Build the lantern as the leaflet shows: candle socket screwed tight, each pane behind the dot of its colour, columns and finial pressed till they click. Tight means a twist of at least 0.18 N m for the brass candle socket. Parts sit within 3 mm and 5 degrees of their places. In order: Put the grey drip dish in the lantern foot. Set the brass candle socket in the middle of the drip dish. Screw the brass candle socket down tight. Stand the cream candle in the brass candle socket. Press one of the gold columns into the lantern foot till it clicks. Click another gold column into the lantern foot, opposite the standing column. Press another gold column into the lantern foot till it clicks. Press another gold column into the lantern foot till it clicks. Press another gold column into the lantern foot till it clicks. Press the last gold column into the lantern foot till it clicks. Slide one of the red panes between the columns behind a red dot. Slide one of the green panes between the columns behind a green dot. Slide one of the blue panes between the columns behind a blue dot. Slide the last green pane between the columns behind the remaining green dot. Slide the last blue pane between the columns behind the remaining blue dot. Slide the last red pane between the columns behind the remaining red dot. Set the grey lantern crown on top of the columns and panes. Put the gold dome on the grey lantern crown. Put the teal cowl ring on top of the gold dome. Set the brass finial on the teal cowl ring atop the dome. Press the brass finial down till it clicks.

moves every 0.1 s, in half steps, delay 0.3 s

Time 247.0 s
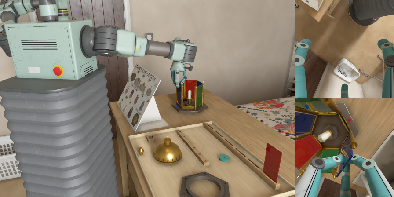C521 R548608587504600503403504474001t500492645i506506646m495506645e547547515 L389541590500600500498500400142t500582647i571459647m429459647e321494578

hold
R500512494
R500502494500500500500
R499494496
R499488498i488491492
R497488499
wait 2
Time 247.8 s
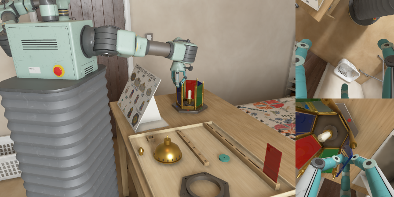C521 R548608587504600503403504474001t500491646i506505646m495506645e548546515 L390541591500600500498500400142t500582647i571459647m429459647e322494578

hold
hold
hold
hold
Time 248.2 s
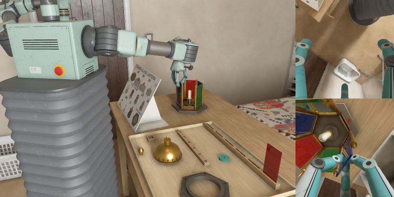C521 R548607587504600503403504474001t500490646i506505646m495506645e548546515 L390541591500600500498500400142t500582647i571459647m429459647e321494578

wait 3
R501496497
R503498497
hold
R501496497
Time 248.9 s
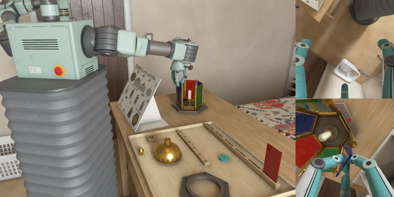C521 R548607587504600503403504474001t500490646i506505646m495506645e548546515 L390541591500600500498500400142t500582647i571459647m429459647e321494578

hold
hold
hold
R497500499
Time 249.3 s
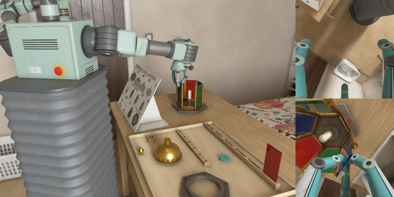C521 R549607587504600503403504474001t500490646i506505646m495506645e548546515 L390541591500600500498500400142t500582647i571459647m429459647e321494578

R497502499
R497506499
R497504499
R497502499
hold
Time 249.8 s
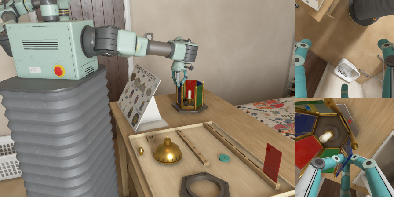C521 R549608587504600503403504474001t500490646i506505646m495506645e548546515 L390541591500600500498500400142t500582647i571459647m429459647e321494578

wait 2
R497500497
R497504499
R497510499
R497512499
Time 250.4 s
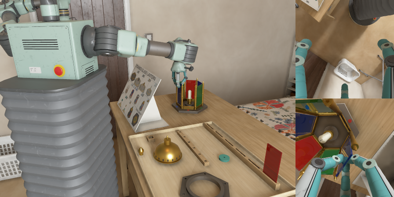C521 R549608587504600503403504474001t500490646i506505646m495506645e548547515 L390541591500600500498500400142t500582647i571459647m429459647e321494578

R499512496
R499510496
hold
R497500499
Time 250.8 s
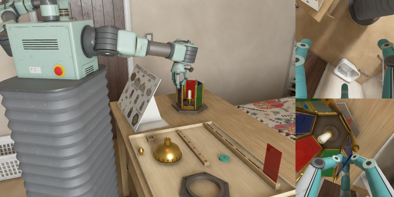C521 R549611587504600503403504474001t500490646i506505646m495506645e547548515 L390541591500600500498500400142t500582647i571459647m429459647e321494578

hold
hold
R495498497
Rt500508496i491493494m509493494
R492498496t500503499i497498498m503498498
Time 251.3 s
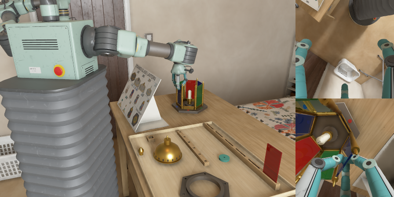C521 R549612587504600503403504474001t500491646i506505646m495506645e547548515 L390541590500600500498500400142t500582647i571459647m429459647e321494578

Rt500499500i501500500m499500500
Rt500498500i502501500m498501500
Rt500497500i502501500m497501500
hold
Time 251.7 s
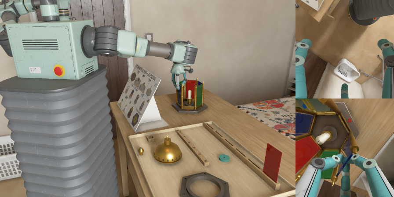C521 R549611587504600503403504474003t500490646i507506646m494506646e547548515 L390541591500600500498500400142t500582647i571459647m429459647e321494578

hold
R499496498i502500500m498500500
Ri503500500m498500500
Rm497500501
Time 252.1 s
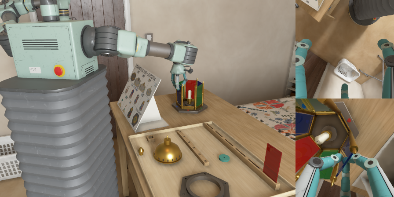C521 R548612587504600503403504474008t500487646i509507646m491508646e547548515 L390541591500600500498500400142t500582647i571459647m429459647e321494578

Rt500496500i505502500m495502501
Rt500492501i507503501m492503501
Rt500493500
hold
Ri502501500
